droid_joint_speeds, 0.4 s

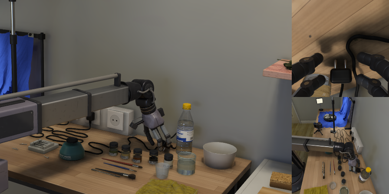R joints -70 182 167 -8 -69 -66, 388 852 34, 24 29 -93, -75 67 2, 47, tips 18 -32 147, 18 31 146, -18 31 146, -18 -31 146. Torso joints 664. Camera 957 -844 700, -34 90 -26, 93 36 4

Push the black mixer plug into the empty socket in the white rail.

[0.00, 0.006, 0.006, 0.01, -0.04, -0.01, 0.62, 0.000, 0.000, 0.000, 0.000, 0.000, 0.000, 0.000, 0.000, 0.000, 0.000, 0.000, 0.000, 0.000]
